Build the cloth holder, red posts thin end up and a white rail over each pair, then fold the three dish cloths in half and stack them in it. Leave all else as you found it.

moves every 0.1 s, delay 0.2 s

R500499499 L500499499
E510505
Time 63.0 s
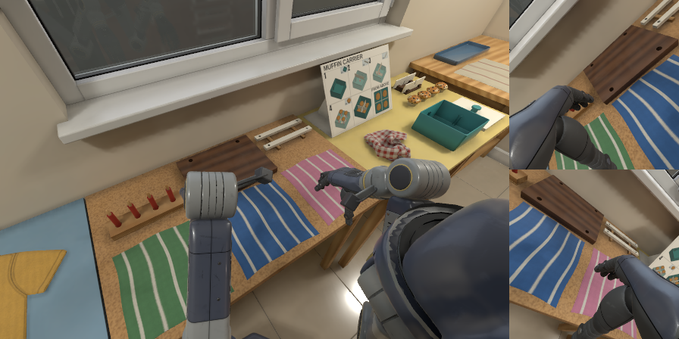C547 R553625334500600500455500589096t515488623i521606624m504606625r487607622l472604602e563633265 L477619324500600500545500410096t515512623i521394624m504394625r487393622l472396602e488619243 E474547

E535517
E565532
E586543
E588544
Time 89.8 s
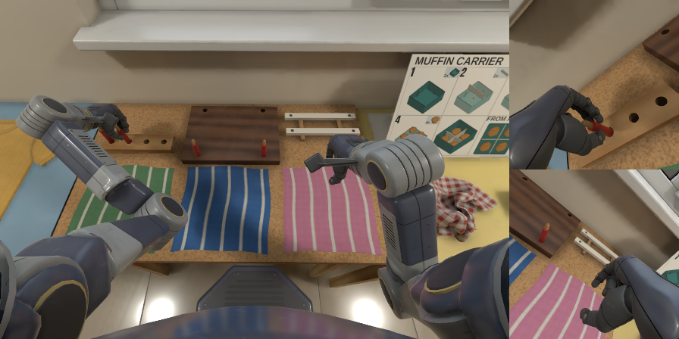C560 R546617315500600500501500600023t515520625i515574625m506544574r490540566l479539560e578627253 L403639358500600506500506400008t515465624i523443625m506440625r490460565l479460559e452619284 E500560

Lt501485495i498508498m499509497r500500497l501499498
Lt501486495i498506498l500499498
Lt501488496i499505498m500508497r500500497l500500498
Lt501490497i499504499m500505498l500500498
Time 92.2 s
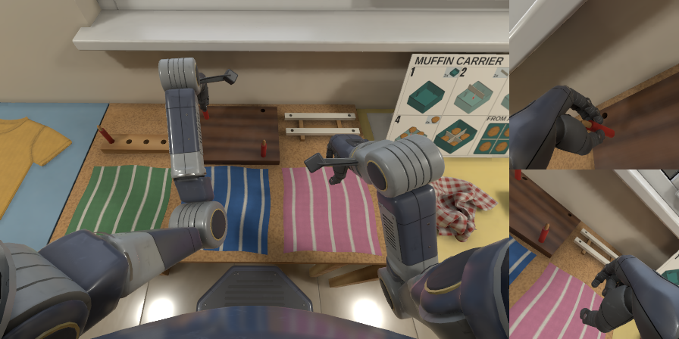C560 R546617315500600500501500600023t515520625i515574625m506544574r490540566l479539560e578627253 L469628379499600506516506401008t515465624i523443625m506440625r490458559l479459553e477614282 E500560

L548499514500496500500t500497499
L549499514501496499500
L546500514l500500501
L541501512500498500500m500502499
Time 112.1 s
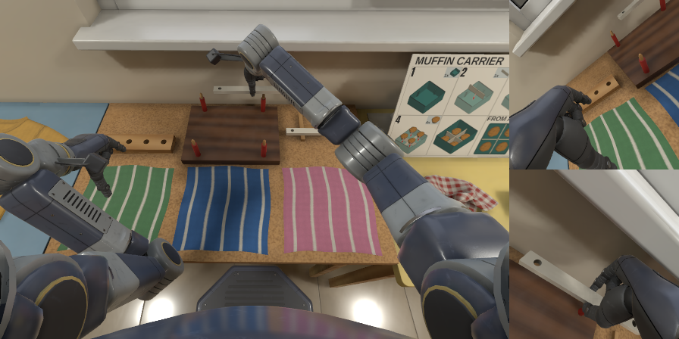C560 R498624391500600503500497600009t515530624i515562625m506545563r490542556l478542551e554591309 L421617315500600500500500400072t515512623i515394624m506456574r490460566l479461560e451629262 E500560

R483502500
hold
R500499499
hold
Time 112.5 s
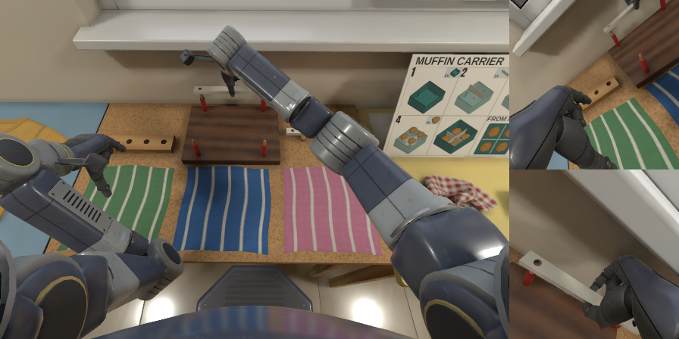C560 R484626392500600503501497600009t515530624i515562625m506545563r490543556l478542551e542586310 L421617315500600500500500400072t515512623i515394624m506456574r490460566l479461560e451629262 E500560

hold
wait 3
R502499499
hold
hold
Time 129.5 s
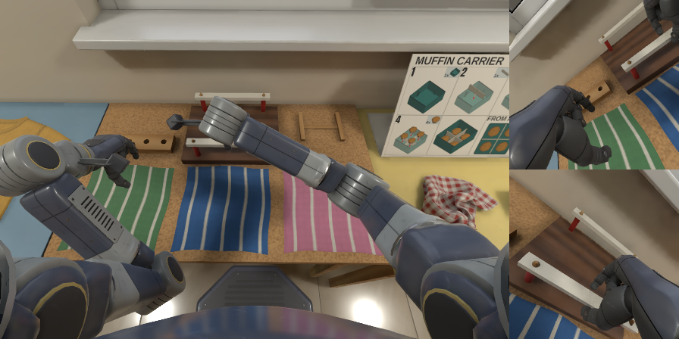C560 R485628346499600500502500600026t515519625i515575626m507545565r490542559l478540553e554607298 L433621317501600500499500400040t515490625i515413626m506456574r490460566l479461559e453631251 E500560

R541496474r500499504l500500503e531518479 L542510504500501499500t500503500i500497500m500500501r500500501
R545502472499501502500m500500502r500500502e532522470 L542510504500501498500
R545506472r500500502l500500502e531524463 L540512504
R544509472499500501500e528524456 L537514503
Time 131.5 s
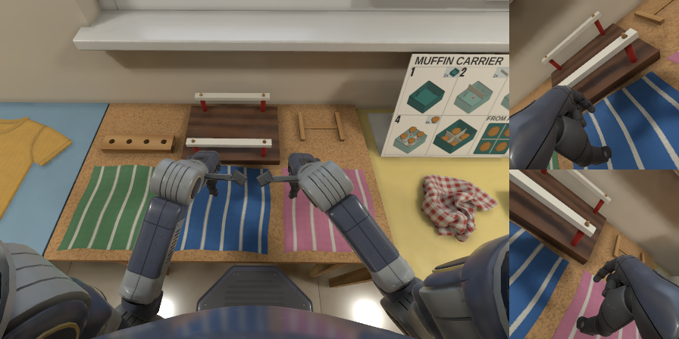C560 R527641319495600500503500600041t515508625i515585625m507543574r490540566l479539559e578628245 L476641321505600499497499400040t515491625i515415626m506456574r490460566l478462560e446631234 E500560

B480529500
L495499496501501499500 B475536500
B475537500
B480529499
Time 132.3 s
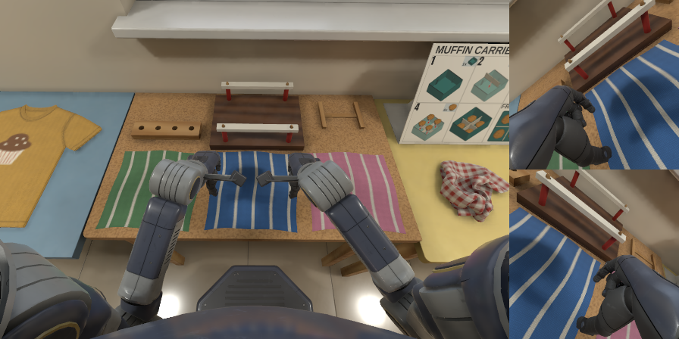C560 R528641320496600500503500600041t515508625i515585625m507543574r490540566l479539559e580628246 L477641322506600500496500400040t515491625i515415626m506456574r490460566l478462560e448631235 E500560

hold
hold
hold
hold
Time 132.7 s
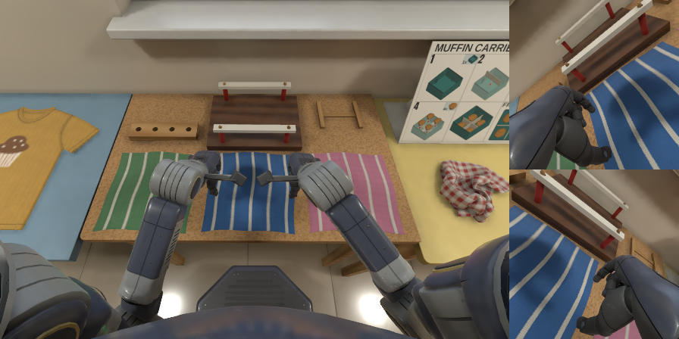C560 R527641319495600500503501600041t515508625i515585625m507543574r490540566l479539559e577628244 L476641321505600499496499400040t515491625i515415626m506456574r490460566l478462560e445631234 E500560

hold
R500510499 L500510499
R499521498 L499520498
R500523498 L499522498
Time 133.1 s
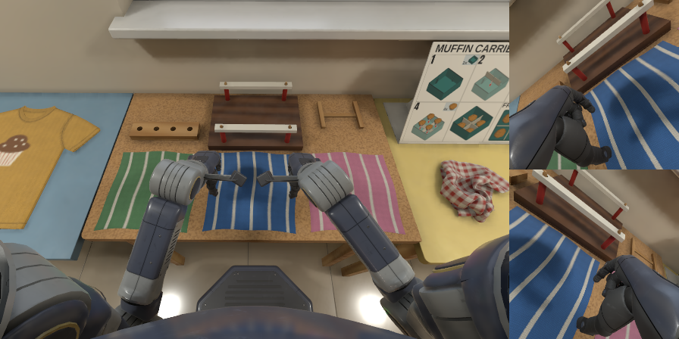C560 R527641319495600500503500600041t515508625i515585625m507543574r490540566l479539559e580627245 L476642321505600500496500400040t515491625i515415626m506456574r490460566l478462560e445630233 E500560

R500519499 L500519499
R500513499 L500514499
R499508499 L500508499
R499504499 L500504499
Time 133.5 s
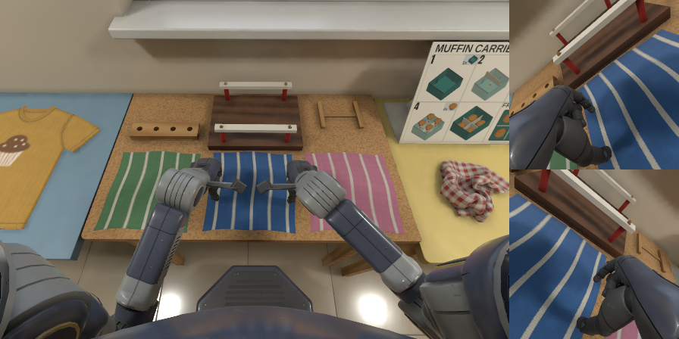C560 R527650319495600500503500600041t515508625i515585625m507543574r490540566l479539559e586625245 L476650321505600499496499400040t515491625i515415626m506456574r490460566l478462560e443630229 E500560

Rt500501500
Lt500501500
hold
Rt501503500i500495501 Lt500496500i500503500
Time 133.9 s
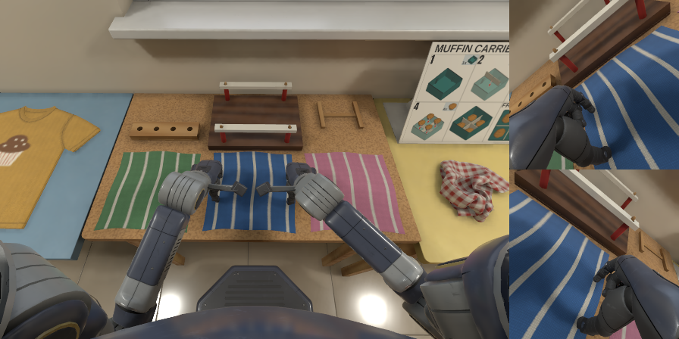C560 R527652319495600500503500600041t515508625i515585625m507543574r490540566l479539559e587624245 L476652321505600500496500400040t515491625i515415626m506456574r490460566l478462560e442629228 E500560

Rt500504500i500494501 L500503499i500504500
R500503499i500494500
R500503499i500496500 Li500505500
R500502499i500501500
Rt500504500
Lt500497500i500503500
Rt501504500 Lt501491500i501509500m500500498r500500498l501499498
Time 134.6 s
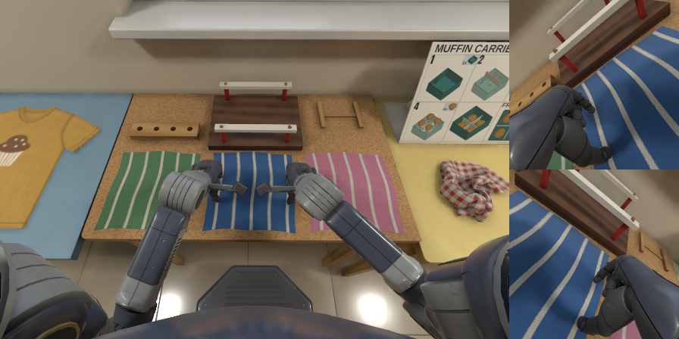C560 R527652319495600500503500600039t514509624i514585626m507543574r490540566l479539559e587624245 L476652321505600500496500400040t515491624i515416625m506456574r490460566l478462560e442630229 E500560

Lt501485499i501515499m500500497r500500497
Rt501501500i501499500 Lt501483499i501517499m500500497r500500497l501499497
Rt501507500i501493500m500500499r500500499l500500499 Lt501483498i501516498m500500497r500500497
Rt501513499i501487499m500500497r500500497l500500497 L499502499t501483497i502514497m500500497r500500497l500500498
Rt501517498i501484498 Lt501483497i501512497m500500497r500500497l500500498
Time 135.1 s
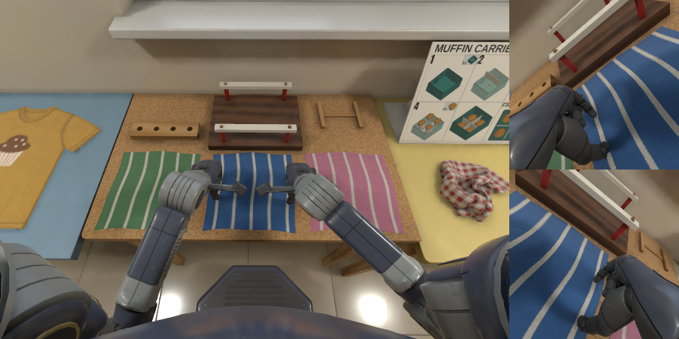C560 R527652319495600500503500600039t515509624i515584626m507543574r490540566l479539559e587624245 L476652321505600500496500400024t515482624i515429625m506456571r490460563l479460557e442630229 E500560

Rt501517498i501484498m500500497r500500497l501500497 Lt501487497i501509498m500500497r500500497l500500498
Rt501516498i501486498m500500497r500500497l501501498 Lt500492499i500507499m500500497r500500497l500499498
Rt501515498i501490499m500500497l501501498 Lt500494499i501506499m500500497l500499498
Rt501514498i501492499m500500497r500500497l500500498 Lt500494499i500506499m500500497r500499498l500499498
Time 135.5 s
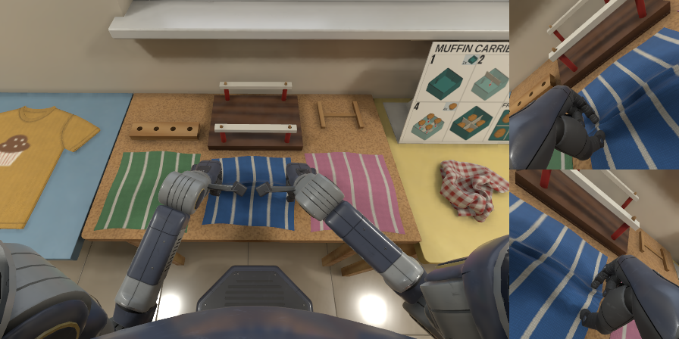C560 R527652319495600500503501600019t515521623i516568624m507543570r490540562l479539556e587624245 L476652321505600499496500400002t516466621i517441622m506456567r490460560l479460554e442629228 E500560

Rt501512498i501493499m500500497l500500498 Lt500494499i500506499l500499498
R500500500t501510498i501493499m500500497r500501497l500500498 Lt500494499m500499498r500499498
Rt500508498i500494499m500500497l500501498 Lt500493499i501506499r499499499l500499499
Rt500507499i500494499m500501498r500501498 Lt500493498i501507498r499499499
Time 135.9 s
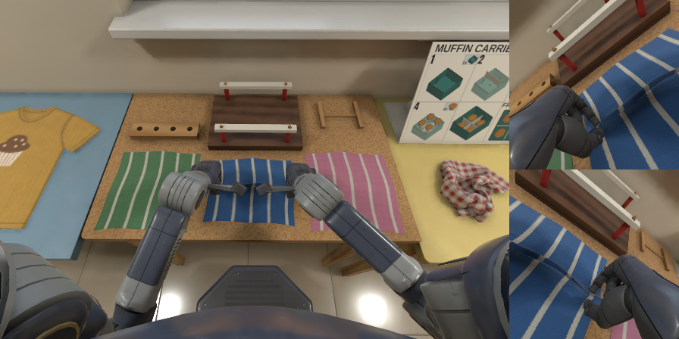C560 R527652319495600500503501600000t516537621i517557622m507543566r490540559l479540553e587624245 L476652321505600499496500400000t516463622i517445622m506456563r490459557l478459552e442629228 E500560

Rt500506499i500495499r499501498l500501499 L500500499t500492498m500499500r499499499
R500499499t500507498i501494498m500501499l500501499 Lt500492498i501508498r500498499
Rt500508498i501492498m500501499r499501499
R500499500r500502499 Lt500491497
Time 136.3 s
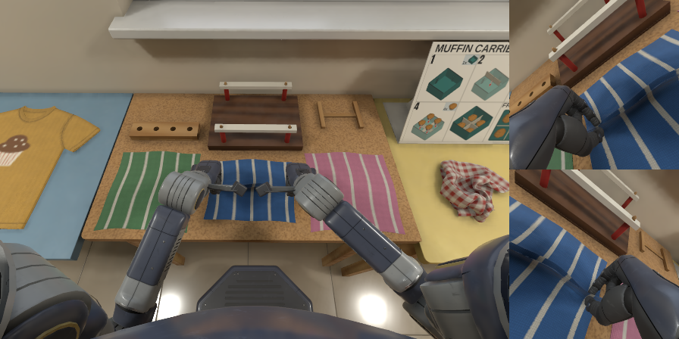C560 R527652319495600500503500600000t516539622i517556623m507544563r490541557l478541551e587624245 L476652321505600499496500400000t516462622i517445623m506455563r490458556l478458551e442629228 E500560

Lt500490497i501509497
Rt501510497i502491497
hold
Ri501490497 Lt500489497
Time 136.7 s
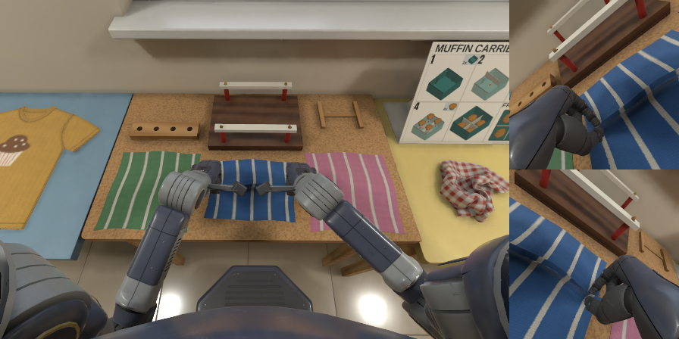C560 R527652319495600500503501600000t516539622i516555624m507545562r490543556l478542551e587624245 L476652321505600500496500400000t516462623i517446623m506455563r490457556l478458551e442629228 E500560

Ri501490496 Li502510497
R500499499t500511496i501489496 L500500499t500489496
R500498499 L500499499i502511496
R500494499 L500496499t500488496
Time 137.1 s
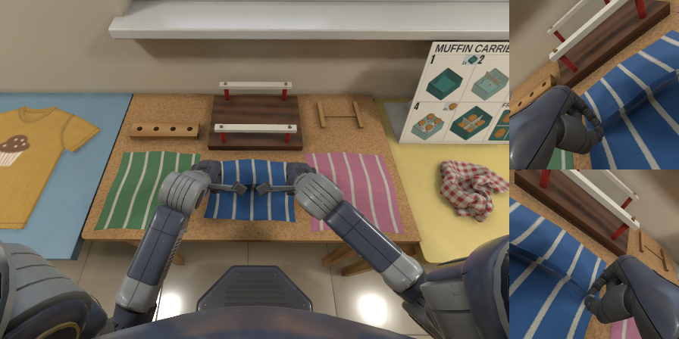C560 R527652319495600500503500600000t516539623i516555624m507545562r490543556l478542551e587624245 L476652321505600500496500400000t516462623i517445624m506455563r490457556l478458551e442629228 E500560

R499489500 L500490500i501511496
R499481501i502489496 L500481501
R499470502e470511499 L500470502
R499466503501500500500e456514497 L500466502t500487496i502512496
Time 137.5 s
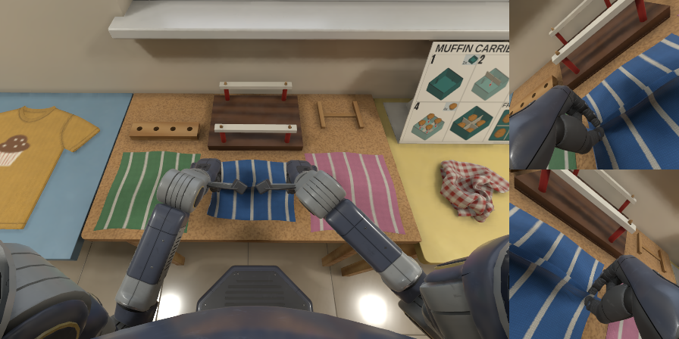C560 R527648319495600500503501600000t516539623i516555624m507545562r490543556l478542551e585625245 L476649321505600499496499400000t516461623i516446624m506455563r490457556l478458551e443630229 E500560

R500472503e460511498 L500471503501499500500
R501478502501500500500e480505508 L500477503i502512495
R501479503e504498522 L501478503502500500500t500486495i502513495
R501478505502500500500e517493533 L501477504
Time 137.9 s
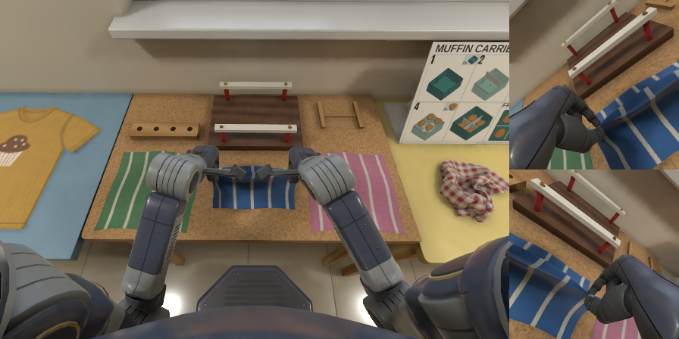C560 R527636321495600500503500600000t516539623i516555624m507545562r490543556l478542551e570630244 L476636322505600500497501400000t516462624i516446625m506455563r490457556l478458551e448631237 E500560

R502468510504500500500e523487547 L502469508503499500500
R503459516505499500500 L503460515504499500500
R504465529 L505466526503499500500
R505478540502499500500 L506479537501498500500
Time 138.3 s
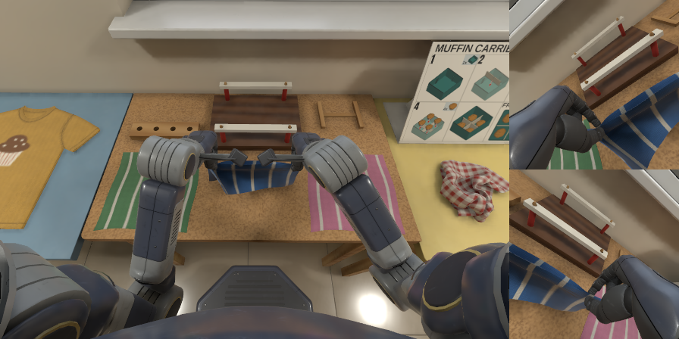C560 R527623325495600505503495600000t516539623i516555624m507545562r490543556l478542551e575627259 L477623326505600505498505400000t516462624i516446625m506455563r490457556l478458551e453631247 E500560

R504490543501499500500 L505491541
R502498541e506485522 L502498541
R501501540e505486519 L500501540501500500500
R501502540e498490516 L500502539
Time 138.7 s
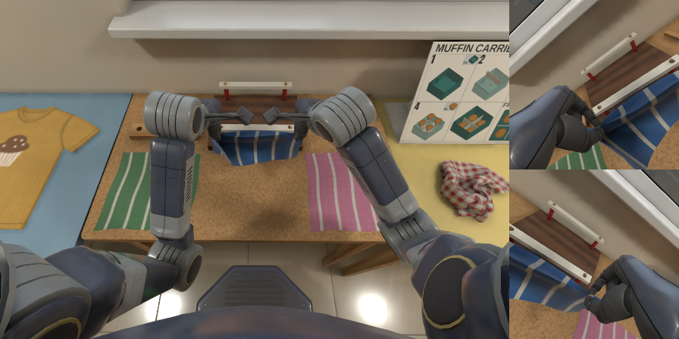C560 R529615341495600506501494600000t516539623i516555624m507545562r490543556l478542551e580618277 L479615342505600506500506400000t516462624i516446625m506455563r490457556l478458551e462627265 E500560

R500505538e494493513 L500505537
R500509536e496493512 L500508536
R501513532 L500513532
R501517528 L500517528
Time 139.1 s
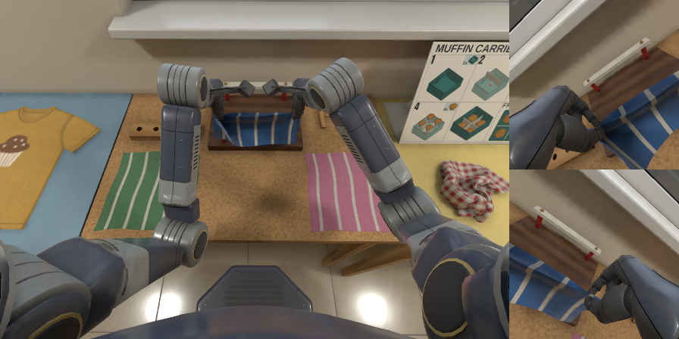C560 R529617361495600506501494600000t516539623i516555624m507545562r490543556l478542551e579612287 L479618361505600506500506400000t516462624i516446625m506455563r490457556l478458551e465621277 E500560

R501520524 L499519525
R500520523 L500519523
R500520522 L500520522
R500520521 L499520521
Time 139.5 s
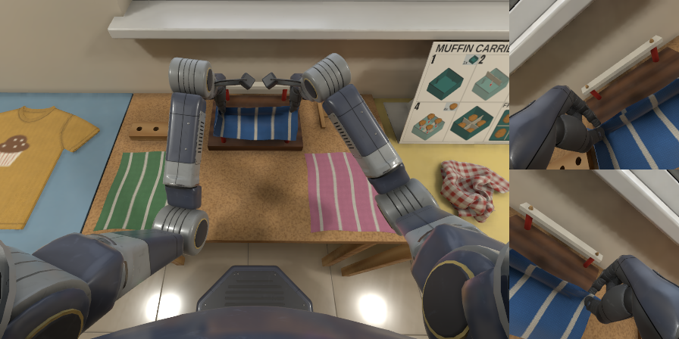C560 R529625373495600506501494600000t516539623i516555624m507545562r490543556l478542551e578610289 L479626373505600506500506400000t516462624i516446625m506455563r490457556l478458551e465619281 E500560

R500519521 L499519521
R500517520 L500517520
R500514517 L500514517
R500511513 L500511513
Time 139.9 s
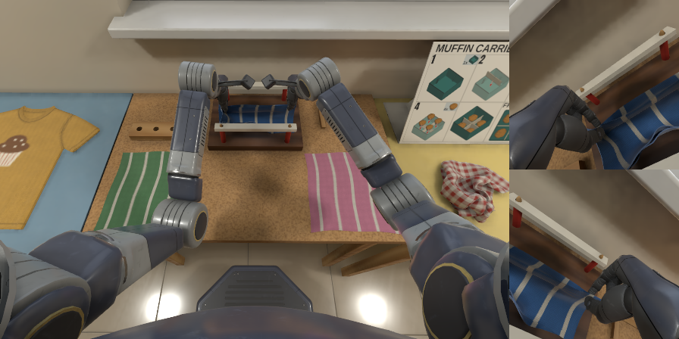C560 R529634383495600506501494600000t516539623i516555624m507545562r490543556l478542551e575609292 L479634383505600506500506400000t516462624i516446625m506455563r490457556l478458551e464617284 E500560

R500506507 L500506507
hold
L500499499501500500500
hold
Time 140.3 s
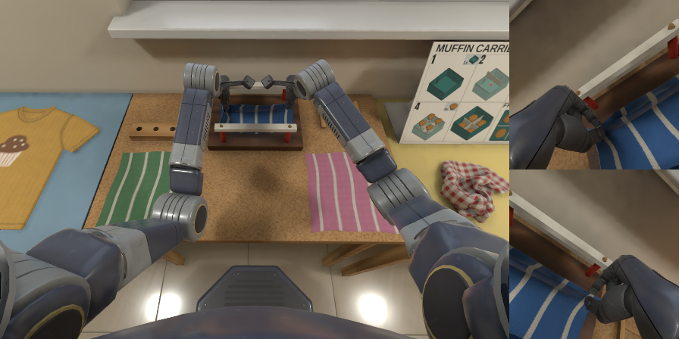C560 R530637387495600507501493600000t516539623i516555624m507545562r490543556l478542551e574608293 L479637387505600506500506400000t516462624i516446625m506455563r490457556l478458551e464616285 E500560

hold
hold
R500501501501500500500t500510497i501490496 L500500500501500500500t500487495i502512495
R500502502502500500500t500498500i500502500m500499503r500498502l501499502 L500502502502500500500t499500499i500499499m500501503r500501502l501501502
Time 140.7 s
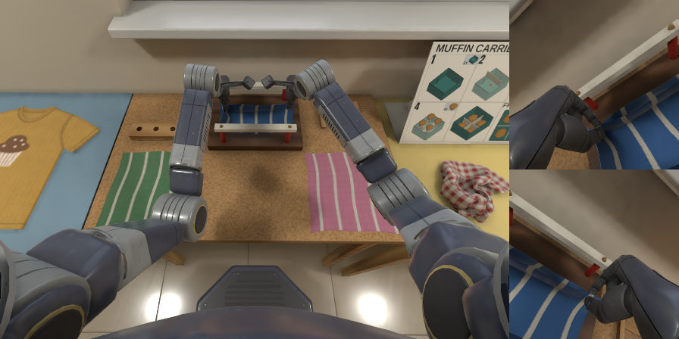C560 R530637387495600507501493600000t516539623i516555624m507545562r490543556l478542551e574608293 L479638387505600507500507400000t516462624i516446625m506455563r490457556l478458551e464616285 E500560

R499503502503500500500t499480502i499520502m500499507r500499503l501499503 L500503503503500500500t499519501i499480501m500501504r500501505l501503504
R499502502503500500500t499470501i498529501m500498508r500499506l500499505 L499503502503500500500t499529501i499473501m500501510r500503509l501502507
R500502502503500500500t499473501i499525501m499500508r500499505l500499504 L499503502503500500500t500527501i499472501
R500502503503500500500m499500506 L500503502503500500500i500485500m500500506l500500504
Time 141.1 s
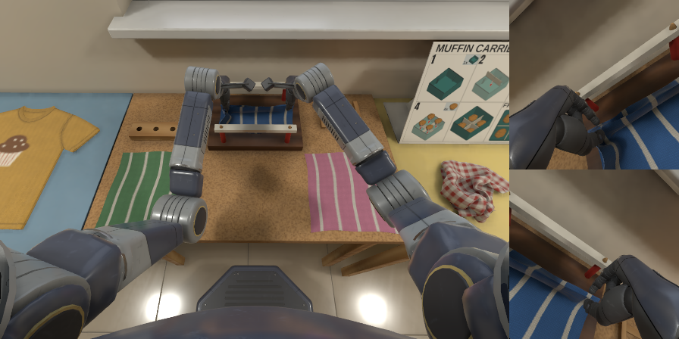C560 R529639388495599510501490599019t515523625i515572626m507543569r490542559l479541554e574609292 L479639388505599511500511401019t515477625i516430626m506456568r490458561l479461555e464617284 E500560

R500503503503500500500r500500502l500500502 L500502503503499500500r500500502
R499502502503500500500m500500501r500500502l500500502 L500501502503499500500m500500501
R500497498502500500500r500500502 L500497499
R500490494r500500502e505498500 L500490494
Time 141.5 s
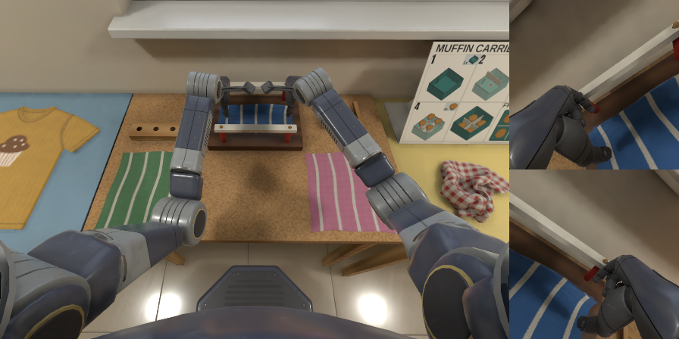C560 R529640390495599515501485599041t515508624i515585626m506543574r490541563l478540557e574610291 L479640390505599515501515401041t515492625i515415626m506456574r490460566l479461559e464618283 E500560

R500480488499500500500r500500502l501500501 L500480488
R500471482497500500500r500499501 L500471481497501500500
R501463475495500500500r500499501l500499501 L501464475494501500500
R504461469493500500500l500499501 L504461470492500500500
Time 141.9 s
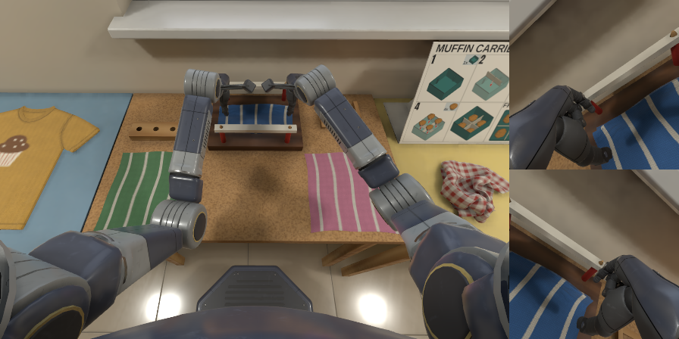C560 R530632385494599514501486599041t515508624i515585626m506543574r490541566l479540559e576609291 L479632385505599514500514401042t515492625i515415626m506456574r490460566l479461559e464618282 E500560

R514471464493500499500 L514470464493500500500
R525483459495500499500e517506485 L525483460495501500500
R531493457496500500500e519513474 L532493457497501500500
R535498457 L535498457497501500500
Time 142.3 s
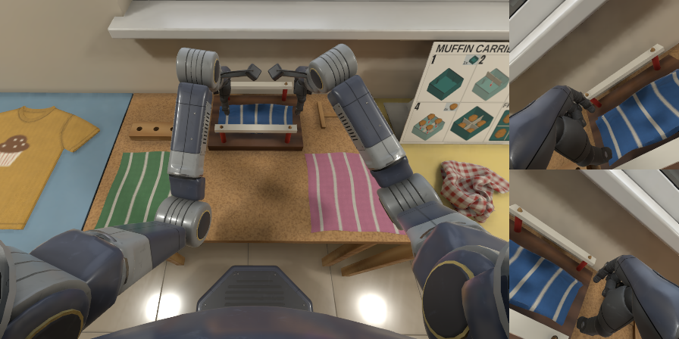C560 R534620372495600506501494600041t515508624i515585626m506543574r490540566l479539560e579609291 L484621372505600506500506400042t515492625i515415626m506456574r490460566l479461559e466617283 E500560

R535501457497500500500 L535501458
R534502457497500500500 L534501459498500500500
R536503459 L535502461498500500500
R538506461498500500500 L537505462498501500500
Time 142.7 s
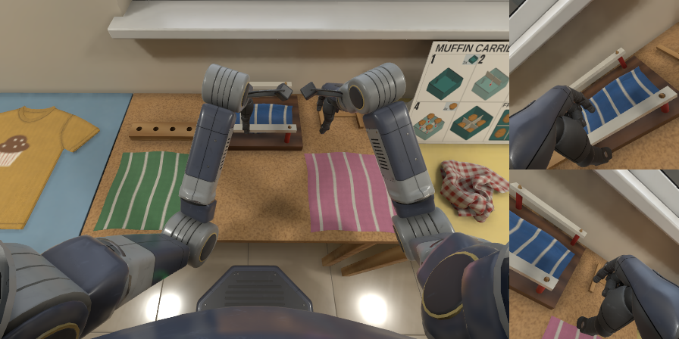C560 R549619354495600503502497600041t515508624i515585626m506543574r490540566l479539560e585616277 L499620354505600503499503400042t515492625i515415626m506456574r490460566l479461559e469621276 E500560

R540509464e496514460 L540509465
R541512467498500499500 L541512469
R542515471 L542514472499500500500
R543517473499501500500 L543516474499501500500
